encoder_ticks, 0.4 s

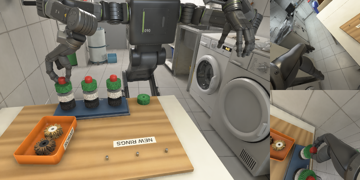R joints 113 63 -113 99 74 -111 140, 437 -462 167, 1 -1 -100, -33 -94 0, 20, tips 14 29 124, 23 64 125, 6 64 125, -10 42 56, -22 42 51. L joints 83 47 -56 119 60 -100 60, 482 184 259, 0 0 -100, -100 0 0, 96, tips 15 12 123, 21 -106 124, 4 -106 125, -13 -107 122, -28 -104 102. Torso joints 242. Base. Camera 1007 -305 421, -85 18 -49, 20 98 1
3335,2767,761,3175,2886,782,3646,20,14,29,124,23,64,125,6,64,125,-10,42,56,-22,42,51,2997,2578,1407,3402,2730,909,2730,96,15,12,123,21,-106,124,4,-106,125,-13,-107,122,-28,-104,102,242,0,0,2048

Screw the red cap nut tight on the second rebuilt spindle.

3330,2760,767,3156,2903,769,3666,6,16,42,120,22,59,123,6,58,123,-11,42,56,-21,42,51,2997,2578,1408,3403,2730,909,2731,96,15,12,123,21,-106,124,4,-106,125,-13,-107,122,-28,-104,102,242,0,0,2048
